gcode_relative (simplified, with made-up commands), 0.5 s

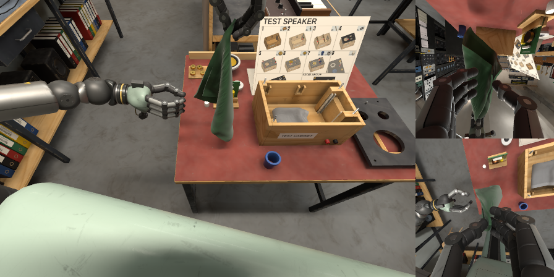R 512 65 1216, -3 17 -98, 14 -97 -18, 0, tips 0 -3 143, 23 18 146, 0 12 149, -23 17 146. L 485 192 997, 25 -95 -17, 97 26 -1, 26, tips 0 23 145, 23 -21 147, 0 -21 147, -23 -21 147. Base. Camera 121 18 1403, 52 12 -85, 23 -97 0

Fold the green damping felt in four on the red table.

T1 G91 G1 X0.3 Y0.0 Z-0.1
T2 G91 G1 X34.3 Y-2.3 Z-18.1 A-4.3 B-0.9 C-2.8 S21.9
T2 M100 (thumb) 0.0 -1.2 -0.1
T2 M100 (index) 0.0 1.2 0.0
T2 M100 (middle) 0.0 1.2 -0.2
T2 M100 (ring) 0.0 1.2 -0.2
